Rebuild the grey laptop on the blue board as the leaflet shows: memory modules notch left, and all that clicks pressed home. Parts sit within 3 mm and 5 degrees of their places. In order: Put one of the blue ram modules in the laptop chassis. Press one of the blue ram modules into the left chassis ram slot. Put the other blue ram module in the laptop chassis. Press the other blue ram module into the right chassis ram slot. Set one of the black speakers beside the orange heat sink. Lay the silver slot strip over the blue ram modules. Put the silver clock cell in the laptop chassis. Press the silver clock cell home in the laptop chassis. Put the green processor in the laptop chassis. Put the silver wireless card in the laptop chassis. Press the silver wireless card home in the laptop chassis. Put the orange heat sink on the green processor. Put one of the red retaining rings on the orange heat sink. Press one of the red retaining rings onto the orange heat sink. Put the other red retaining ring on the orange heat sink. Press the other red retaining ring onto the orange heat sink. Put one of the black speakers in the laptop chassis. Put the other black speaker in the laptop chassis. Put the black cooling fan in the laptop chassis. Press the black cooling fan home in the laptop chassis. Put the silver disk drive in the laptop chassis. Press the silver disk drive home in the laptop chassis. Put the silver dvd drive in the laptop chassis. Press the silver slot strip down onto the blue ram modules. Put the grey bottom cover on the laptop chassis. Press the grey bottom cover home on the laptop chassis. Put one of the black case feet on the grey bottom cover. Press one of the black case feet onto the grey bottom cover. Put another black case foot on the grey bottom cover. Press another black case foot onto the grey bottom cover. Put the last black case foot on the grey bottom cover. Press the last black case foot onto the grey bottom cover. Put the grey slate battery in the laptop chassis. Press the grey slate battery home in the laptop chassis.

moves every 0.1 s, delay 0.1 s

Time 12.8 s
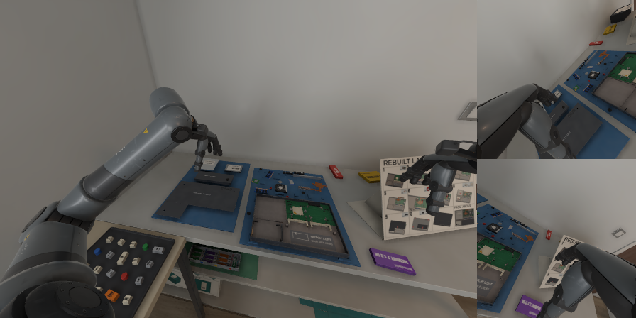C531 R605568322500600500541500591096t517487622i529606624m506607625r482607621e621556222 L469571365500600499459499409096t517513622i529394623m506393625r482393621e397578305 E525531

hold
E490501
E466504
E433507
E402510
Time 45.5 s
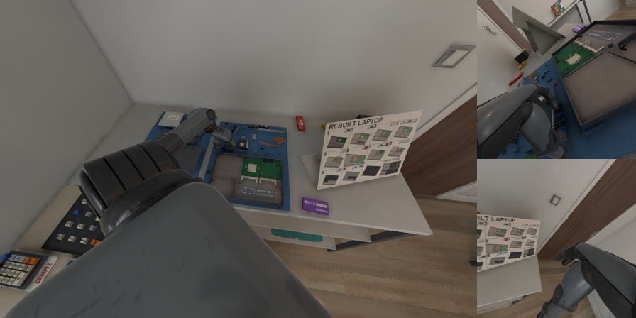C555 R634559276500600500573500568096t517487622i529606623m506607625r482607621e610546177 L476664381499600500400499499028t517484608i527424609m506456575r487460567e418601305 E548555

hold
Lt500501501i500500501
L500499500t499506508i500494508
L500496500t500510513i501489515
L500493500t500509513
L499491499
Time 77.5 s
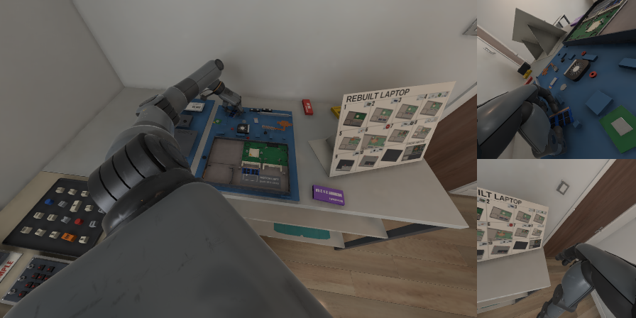C555 R634559276500600500573500568096t517487622i529606623m506607625r482607621e610546178 L489637418512599512404509527014t517475607i526435608m506456573r487460565e438575340 E548555

Lm500500497r500500498
Lm500500497r500499498
Lt500498499
R500498501 L501501500
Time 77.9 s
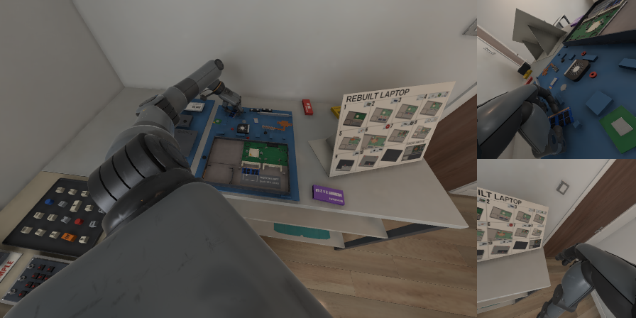C555 R634559276500600500573500568096t517487622i529606623m506607625r482607621e610546178 L489637418512599512404509527013t517475607i526435609m506456570r487459562e438575340 E548555

R500493501e500493500 L501496500e501493500
R500486500e500485499 L501487500e501485500
R500480500e500480500 L500479500t501497499i500505498e500480500
R500475499e500478501 L499474499e498478500
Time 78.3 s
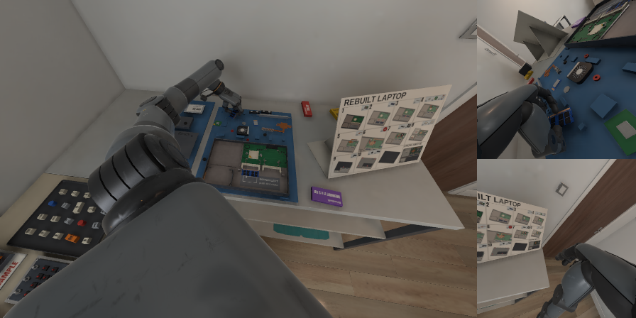C555 R634559276500600500573500568096t517487622i529606623m506607625r482607621e610547177 L489637418512599512404509527012t517474607i526436609m506456569r487459562e438576339 E548555

R500475499e500478501 L499475499e498478500
R500477500e500478500 L500477500e500479500
R500479500e500479500 L500478500e500479500
R500479500e500479500 L500479500e500478500
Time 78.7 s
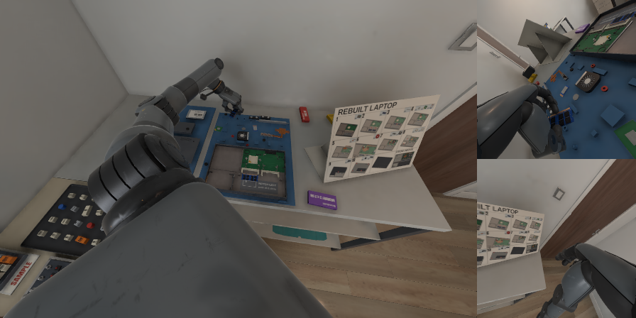C555 R634557276500600500573500568096t517487622i529606623m506607625r482607621e610546178 L489635418512599512404509527011t517473607i526436609m506456569r487459562e438576339 E548555

R500480500e500478499 L500479500e501478501
R500479499e500478500 L500478500t500497500i500503500m500500499r500500499e501478501
R500479499e500479499 L500479500t499500501i500499502m500500506r500501505e501479500
R500483500e500480499 L500483500t500497501i500503502m500500506e502480500
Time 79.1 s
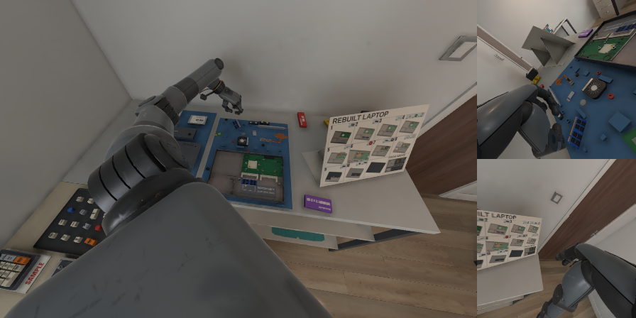C555 R634557276500600500573500568096t517487622i529606623m506607625r482607621e610547178 L489636418512599512404509527005t518470606i525442607m506456569r487459561e438576339 E548555

R500490500e500486498 L500490499t500496501i500503501e502486500
R500501500e500501500 L500501500i500505500e500501500
Lt500496500i500505500
Lt500496500i500505500
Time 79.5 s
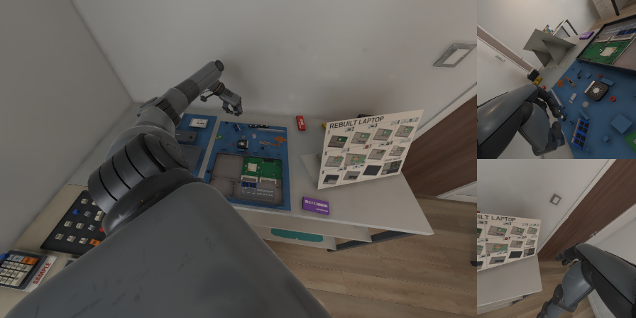C555 R634559276500600500573500568096t517487622i529606623m506607625r482607621e610545178 L489637418512599512404509527000t518467608i525445609m506456575r487460567e439575340 E548555

Lt500496500
Lt500496500
L500499499t500496500i500501500
L502500495500497500500t500496500
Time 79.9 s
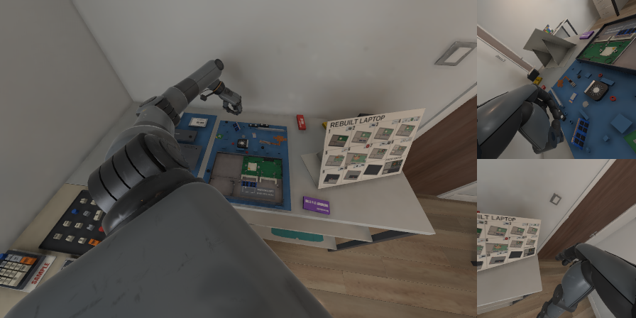C555 R634558276500600500573500568096t517487622i529606623m506607625r482607621e610546178 L489637418512599512404509527000t518463608i524449609m506456575r487460567e439575340 E548555

L505502487499492500500t500495500
L508504476499486500500t500498498i500503498m500500499
L512505464499480500500t500498498m500500497r500500498
L515506456498476500500r500500497
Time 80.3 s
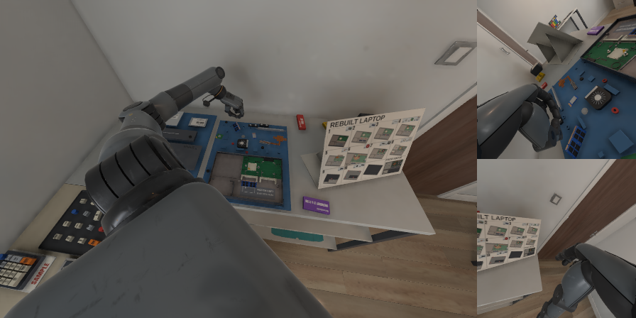C555 R634559276499600500573500568096t517487622i529606623m506607625r482607621e610546177 L492638411509599513401508511000t517460608i524449609m506456575r487460567e429576334 E547555

R500499499 L517507454498475500500m500500497
L518508455497476499500m500500497r500500497e473481483
L518507457497478499500m500500497r500499498e481499482
L518507458497479499500r500499498e486522476
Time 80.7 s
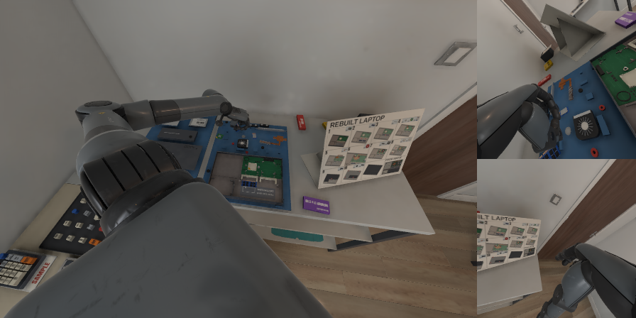C555 R634558276500600500573500568096t517487622i529606623m506607625r482607621e610546178 L498642392503599512404506474000t517461607i524450608m506456571r487460563e412568325 E548555

L518507457498477499500
L517506456498474500500
L517506455498473499500
L518507455499473499500
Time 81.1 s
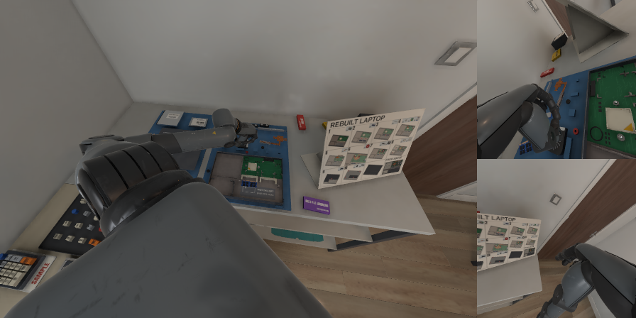C555 R634558276500600500573500568096t517487622i529606623m506607625r482607621e610546178 L506645372500600509419505441000t517461607i524450608m506456569r487459562e409584312 E548555

L518508454499473499500
L518507454498473499500
L518507454498473499500
L518508454499473499500e532530468
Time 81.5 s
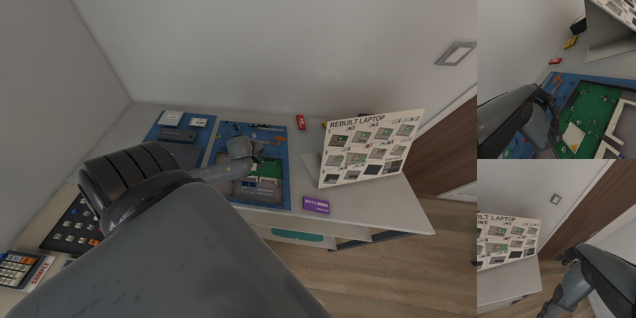C555 R634558276500600500573500568096t517487622i529606623m506607625r482607621e610546178 L513648351499600506451504413000t517461607i524450608m506456569r487459562e417605294 E548555

L518508454499473499500e533525469
L517508454498474498500i500502499e535522469
L516508456498475498500e534518470
L515509462498478499500e531512474
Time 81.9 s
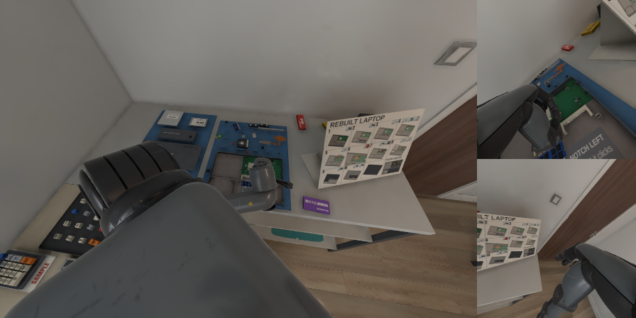C555 R634558276500600500573500568096t517487622i529606623m506607625r482607621e610546178 L521652330500600503490503401000t517461607i524450608m506456569r487459562e432617279 E548555

L510512476499486500500e520506483
L504514489499494500500
L501509496
L499503500
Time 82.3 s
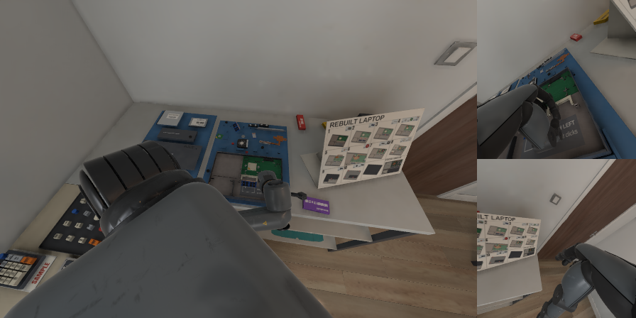C555 R634559276500600500573500568096t517487622i529606623m506607625r482607621e610546178 L525657321500600502508502400000t517461607i524450608m506456569r487459562e441620271 E547555

hold
Lt500499499
L500500500
hold
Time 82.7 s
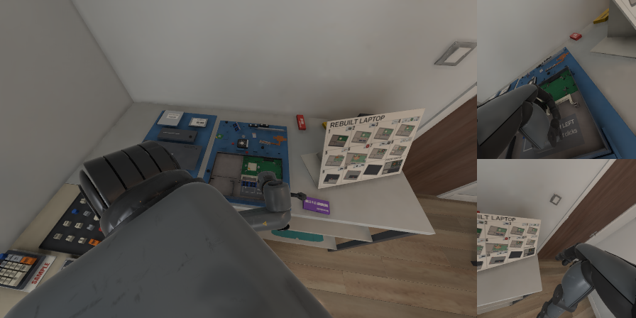C555 R634558276500600500573500568096t517487622i529606623m506607625r482607621e610546178 L525657321500600502508502400000t517461607i524450608m506456569r487459562e441620271 E548555

Li500501499
hold
L499499500
L497496501501501500500t500505502i500494502m500500501r500500501
L492494504502502500500t500516504i502481503m500500504r500501503
L481496509505506500500t500524502i502473502m500500505r500501505
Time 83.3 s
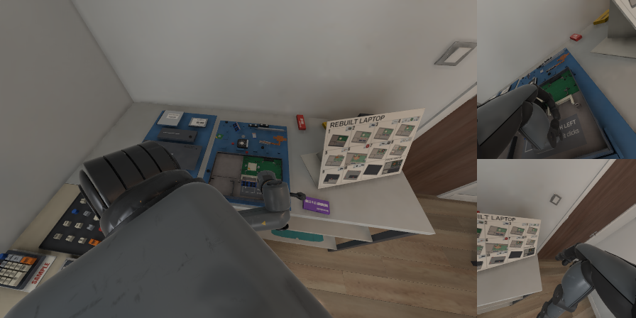C555 R634558276500600500573500568096t517487622i529606623m506607625r482607621e610546178 L524656321500600503507503400000t517463608i524447609m506456570r487459562e440620271 E548555

L472498514508510501500t500520502i502477501m500500505
L468499515508511501500t500513501
L470500514508510500500t501505500m500500501
L478501510506507500500e468480507
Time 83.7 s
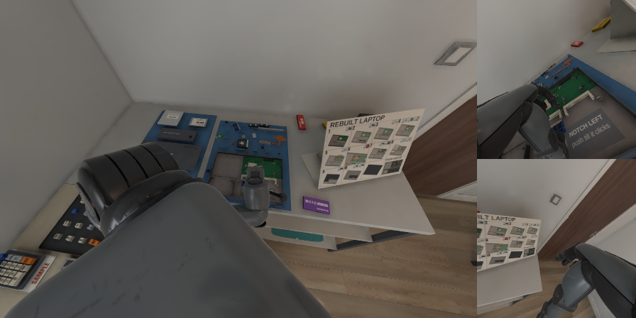C555 R634558276500600500573500568096t517487622i529606623m506607625r482607621e610546178 L512655328500599514493514401030t517485611i527421611m506456575r487460567e425614273 E548555

L487502506504505500500
L494501503
hold
hold
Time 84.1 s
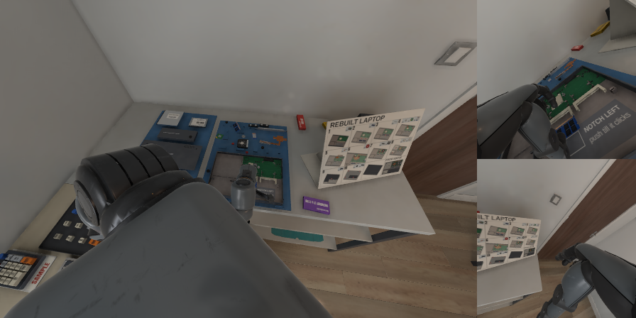C555 R634558276500600500573500568096t517487622i529606623m506607625r482607621e610546178 L507655330501598519486519403031t518486610i527421611m506456575r487460567e415608275 E548555

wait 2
L500506500
L499510501
L499510501
L500509500
